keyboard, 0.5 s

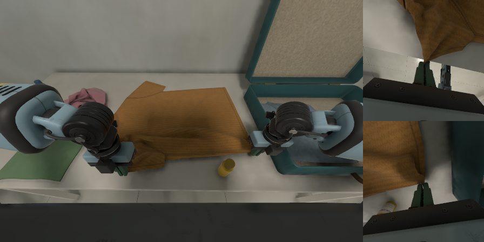R 293 453 200, 1 100 0, 100 -1 -1, 3. L -187 406 115, 0 98 -19, 100 0 1, 2. Base. Head 0 52. Camera 494, 0 78 62, 100 0 0

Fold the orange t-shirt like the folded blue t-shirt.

R> d2 r17 z2 L> d12 r24 s42 k14 x2
